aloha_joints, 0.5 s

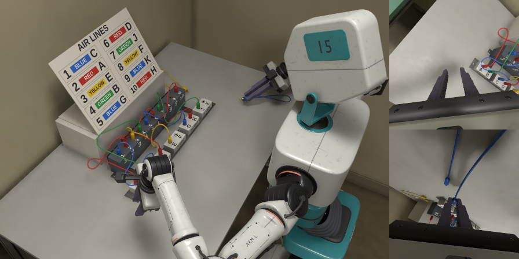R joints 130 119 -131 124 -83 53 -52, 403 -363 62, 59 46 -66, -74 63 -23, 13. L joints 131 79 -117 118 -90 83 -96, 448 376 157, 34 0 -94, 67 -70 25, 36. Torso joints 303. Base. Camera -19 857 1173, 34 -60 -72, -87 -50 1
[2.283, 1.378, -2.037, 2.055, -1.564, 1.442, -1.683, 0.28, 2.263, 2.074, -2.291, 2.165, -1.447, 0.931, -0.904, 0.11, 0.303, 0.000, 0.000, 0.000]

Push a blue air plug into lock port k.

[2.282, 1.379, -2.037, 2.055, -1.564, 1.441, -1.683, 0.28, 2.138, 1.801, -2.154, 2.260, -1.679, 0.847, -1.113, 0.00, 0.304, 0.000, 0.000, 0.000]
